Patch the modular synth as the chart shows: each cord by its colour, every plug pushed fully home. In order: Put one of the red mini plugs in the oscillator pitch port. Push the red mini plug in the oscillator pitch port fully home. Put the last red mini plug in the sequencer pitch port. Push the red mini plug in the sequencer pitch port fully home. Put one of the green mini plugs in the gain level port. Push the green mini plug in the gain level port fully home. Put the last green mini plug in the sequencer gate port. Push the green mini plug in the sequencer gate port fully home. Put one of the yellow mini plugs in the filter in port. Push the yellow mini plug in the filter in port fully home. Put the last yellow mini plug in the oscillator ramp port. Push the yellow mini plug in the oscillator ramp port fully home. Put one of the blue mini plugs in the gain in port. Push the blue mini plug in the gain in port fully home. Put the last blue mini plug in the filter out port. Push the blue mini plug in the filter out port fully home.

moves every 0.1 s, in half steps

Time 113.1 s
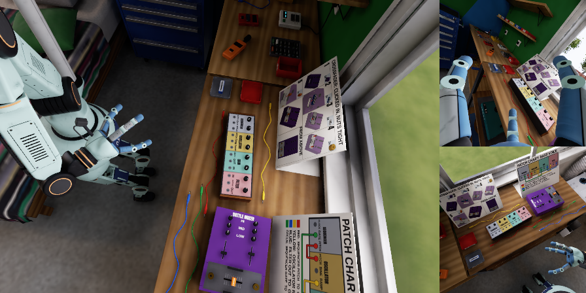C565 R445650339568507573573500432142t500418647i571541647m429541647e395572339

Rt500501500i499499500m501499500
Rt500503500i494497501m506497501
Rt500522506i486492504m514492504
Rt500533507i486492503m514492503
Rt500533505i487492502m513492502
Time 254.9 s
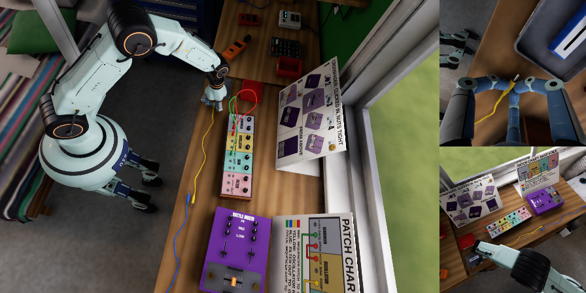C565 R508718408500600500599500489007t500485632i507507631m493507631e451598376

Rt500492501i512505502m487505501
Rt500492502i512505502m487506502
Rt500495500m492504501
Rt500498500
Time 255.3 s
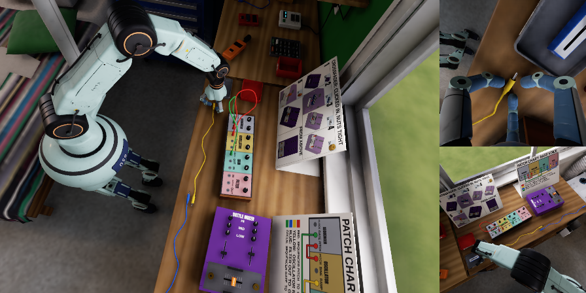C565 R508718408500600500599500489031t500476633i520512633m480512632e451598376

Ri501500500m499500500
hold
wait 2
R500490500
R500478500
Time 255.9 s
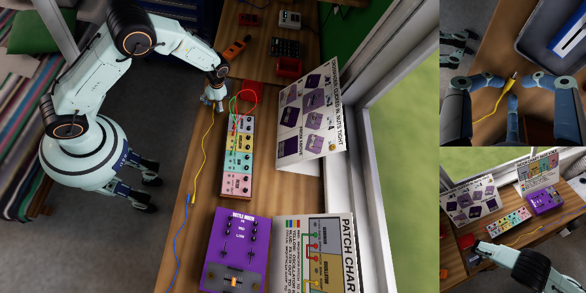C565 R508717408500600500599500489031t500476633i521512633m479512632e451597376

R500470500
R500468500
R500462500
R500458500
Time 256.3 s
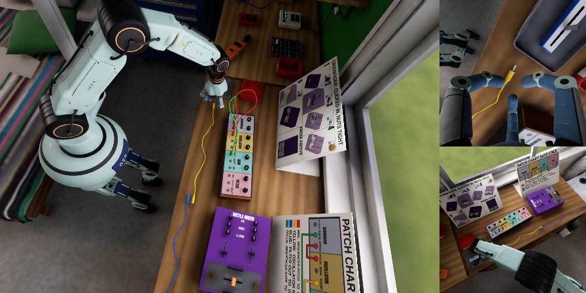C565 R508709408500600501599500489031t500476633i521512633m479512632e448594374

R501452498
R501450498
R500468500
hold
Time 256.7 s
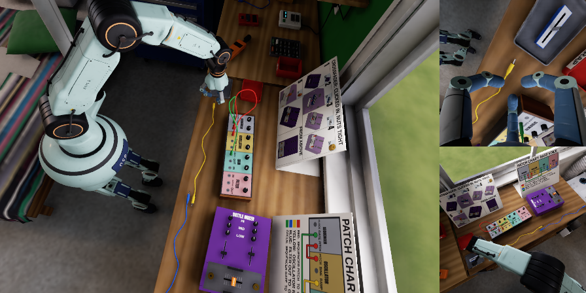C565 R508701408500600501599500489031t500476633i521512633m479512632e445590372

R500500500
hold
Rt500509501i494497502m505497502
Rt500506506i505503504m495503504
Rt500512499i507504504m494504504
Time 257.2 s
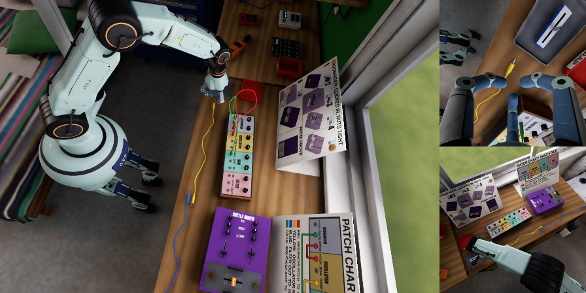C565 R508701408500600501599500489025t500482635i519511635m481511634e445590372

Rt500516492i509506504m492505504
Rt500516492i506504504m494503504
Rt500515490i504503503m496502503
Rt500514489i504502503m496502503
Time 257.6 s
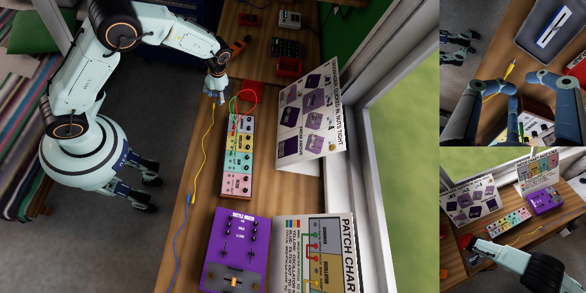C565 R508701408500600501599500489027t500500627i528517640m472516639e445590372

Rt500514489i504502503m496502503
Rt500513488i504502503m496502503
Rt500512487i504502503m496502503
Rt500511486i504502502m496503502
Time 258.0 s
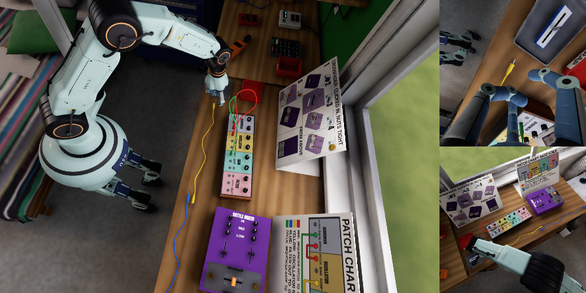C565 R508701408500600501599500489046t500517612i533519643m467519643e445590372

Rt500510486i504502502m496503502
Rt500506491i504502502m496503502
Rt500503496i503502502m496502502 B499500500
B491495500
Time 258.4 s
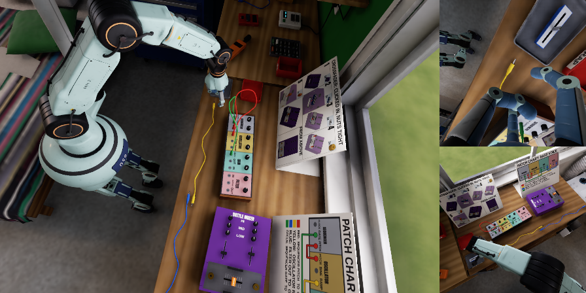C565 R508701408500600501599500489060t500527599i538522646m463522646e445590372

Rt500501501i501501501 B479488500
Rt500501502 B469482500
R492494497 B467480500
Rt500501502 B474485500
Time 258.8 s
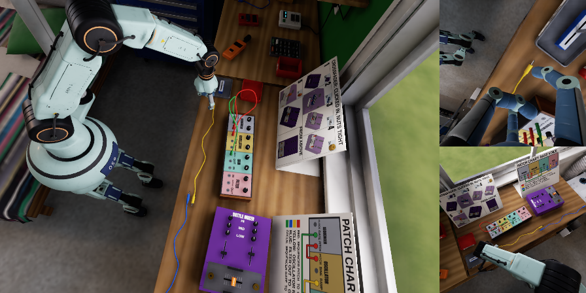C565 R495701403500600501599500489062t500528600i539523647m461522646e432590368

B488493500
hold
Rt500500501
hold
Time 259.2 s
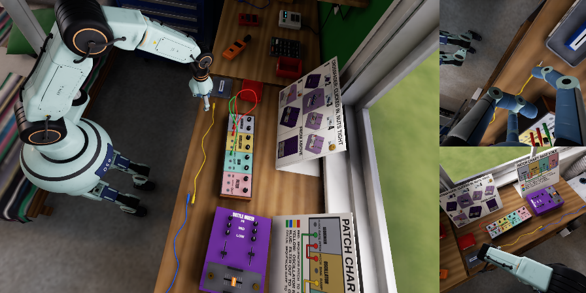C565 R493701402500600500599500489063t500529602i539523647m461522646e429590367

hold
hold
hold
hold
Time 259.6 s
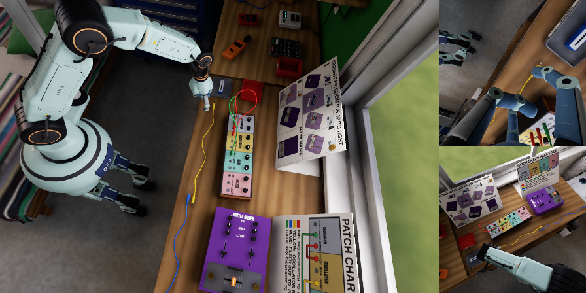C565 R492701402500600501599500489063t500528603i539523647m461522646e429590367

Ri492495501m507496502
Ri495497503m505497503
Ri494497502m505497502
Ri493496501m507496501
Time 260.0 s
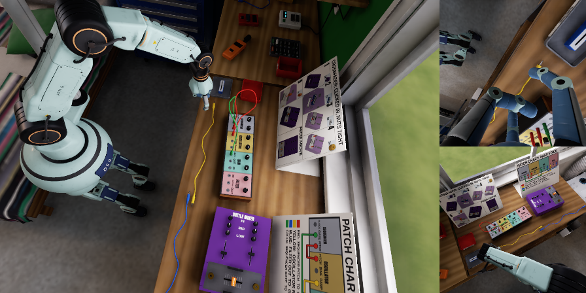C565 R492701402500600501599500489055t500528603i534520649m466520649e429590367

Ri491495500m508495501
Ri491495500m508495500
Ri491494499m509495499
Ri490494499m510495499
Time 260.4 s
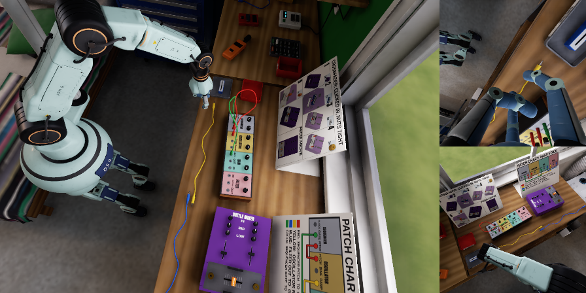C565 R492701402500600501599500489040t500528603i524514649m475514649e429590367

Ri490494498m509495498
Ri492496498m509495498
hold
Ri498499499m503498499
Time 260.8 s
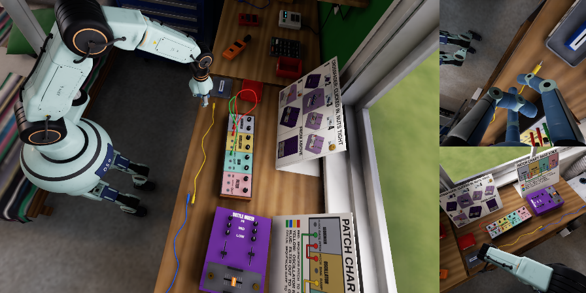C565 R492701402500600501599500489025t500528603i514508647m486508647e429590367

R500496500
R500480493498494499500
R499466483499488497500
R496470462497480498500
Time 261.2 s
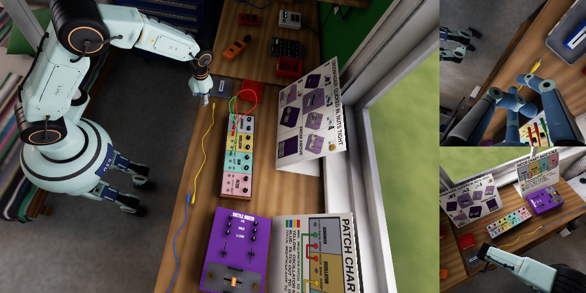C565 R492698401501600500600499492024t500528603i513508647m486508646e427587365

R496486440493470500500
R499496425490464501500
R498500415487460501500
R497502407486456503500
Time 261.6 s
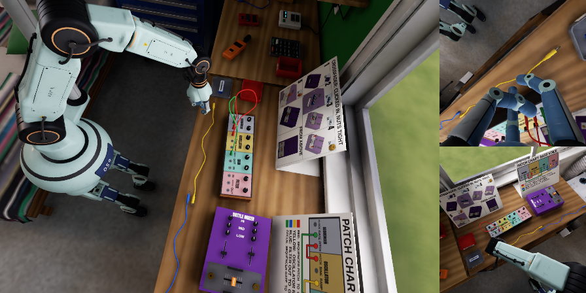C565 R492695384502600494598499520023t500528603i513508647m486508646e424584359

R495502399487452506500
R495504391486448507500
R496508382483446511500
R496510378482444512500
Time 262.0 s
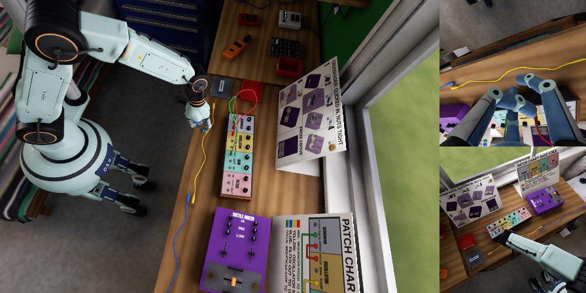C565 R491696360501599485583507555024t500529603i513508647m486508646e423582352

R494512374484444513500
R495512380485446516500
R496512385486450517500
R497514392486454517500
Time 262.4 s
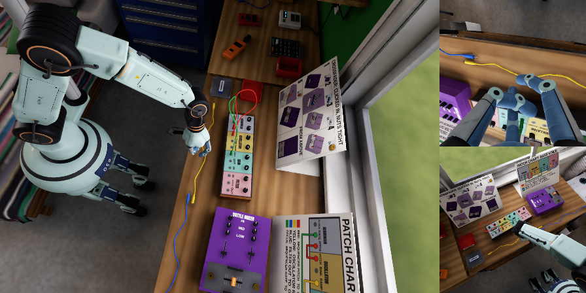C565 R490699333499597475552522583024t500528603i513508647m486508646e424582344

R497516400488456518500
R498522412491458518500
R497528424492464516500
R497538446495478511500
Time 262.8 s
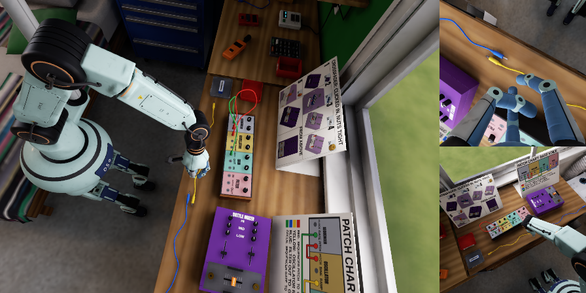C565 R489703313495595468521532592024t500528603i513508647m486508646e428585338

R498540463497490505500
R499528480
hold
R499500502
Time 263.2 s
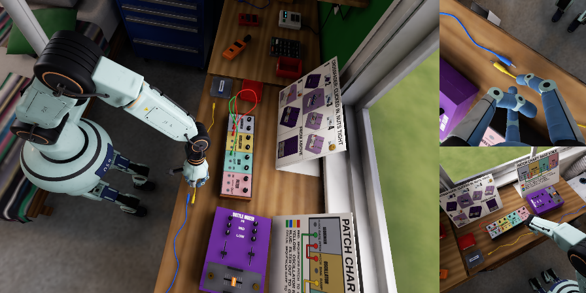C565 R489709308494594467516534593024t500528603i513508647m486508646e431588335

R499498502500500500500
hold
hold
hold
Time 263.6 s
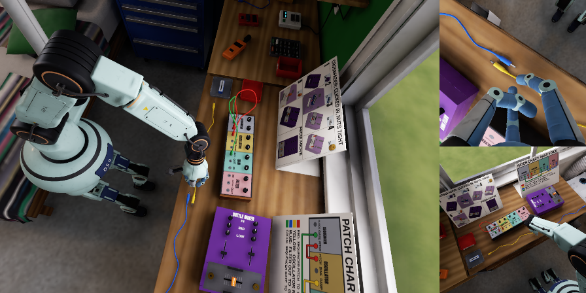C565 R488709308494594467516534593023t500528603i513508647m486508646e431588336

R504512491t500500499
R506522480
R505524482
R502522489
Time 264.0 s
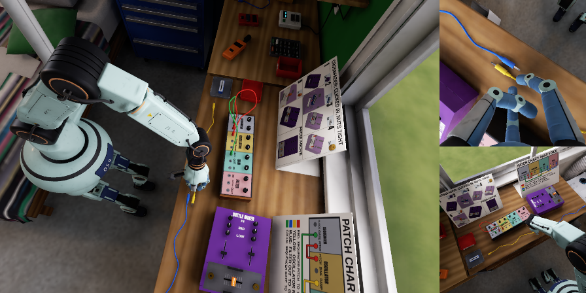C565 R489713305494594467516534593024t500528602i513508647m486508646e433591334

R503516492t500500501
R506510494
R511506495
R513502494t500500499
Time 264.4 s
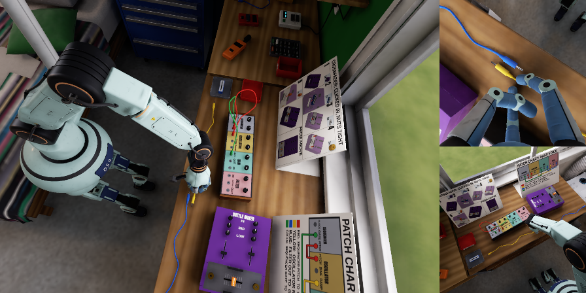C565 R491715303494594467516534593024t500528603i513508647m486508646e435593333

R514500493
R515500491
R517500492500502500500t500500501
R516500494t500500501
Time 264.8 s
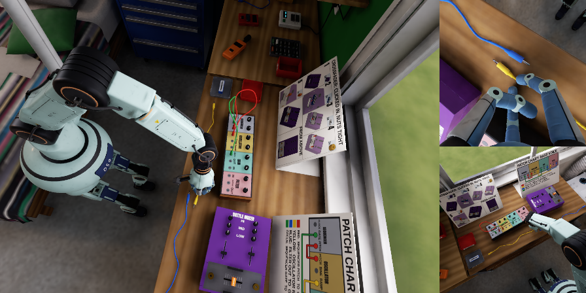C565 R495715302494594467517534593024t500529602i513508647m486508646e437595332

R511498495
R504500498
Rt500500499
hold
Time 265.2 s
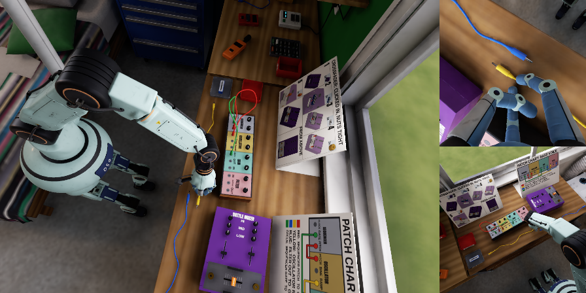C565 R496715301494594467517534593024t500529602i513508647m486508646e438595332

hold
Rt500500501
Rt500500501
hold
hold
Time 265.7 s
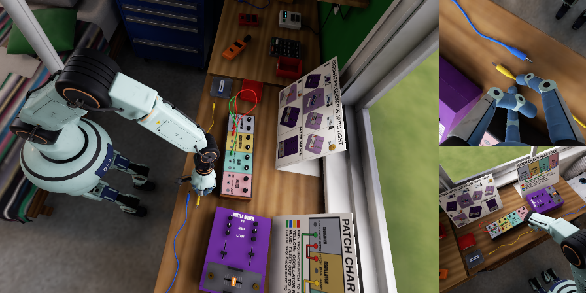C565 R496715301494594467517534593024t500528603i513508647m486508646e438595332

Rt500500499
R499498497
R496498492
R492498487500498500500t500500501
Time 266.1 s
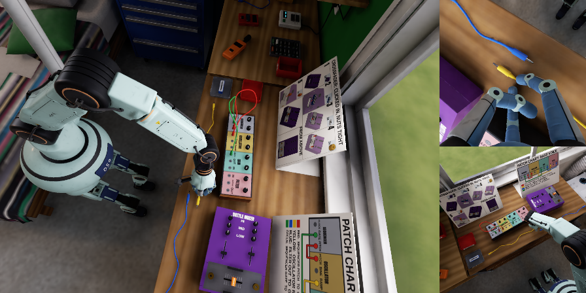C565 R495715301494594467517534593024t500529602i513508647m486508646e438595332

R491498485t500500501
R491500485
R493502486
R495502489
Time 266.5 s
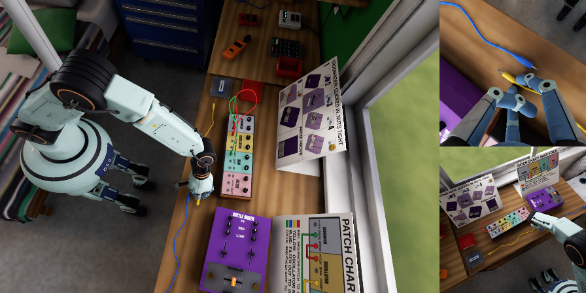C565 R493715297494594467516534593024t500529603i513508647m486508646e437594330

Rt500500499
hold
R500500500
hold
Rt500500501
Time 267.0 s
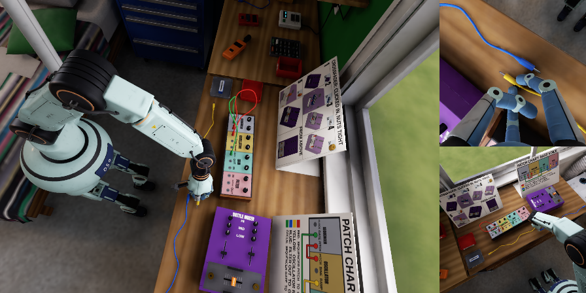C565 R493715297494594467516534593024t500529602i513508647m486508646e436594330

hold
hold
Rt500500499i496497500m504498500
hold
